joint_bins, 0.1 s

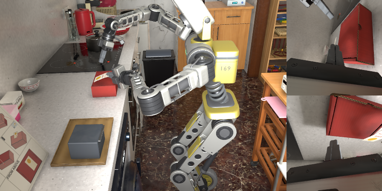R joints 118 31 -114 82 -71 62 14, 577 -124 137, 35 22 -91, -53 85 0, 0. L joints 81 49 -95 124 -4 -35 8, 500 30 117, 75 -64 -17, -24 -3 -97, 0. Torso joints 369. Base. Camera 174 1309 684, 11 -88 -47, -99 -10 -5

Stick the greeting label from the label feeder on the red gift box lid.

129 128 129 127 129 129 127 1 132 111 125 121 129 118 132 0 125 128 128 128
